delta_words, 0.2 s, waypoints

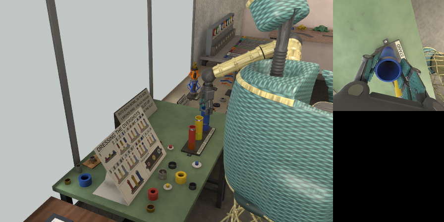R 249 915 1718, 0 100 0, 43 0 -91, 54. Base. Camera 1064, 0 47 88, 100 0 0

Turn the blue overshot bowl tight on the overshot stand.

R right 0 tipaway 0 open 15 B500500500
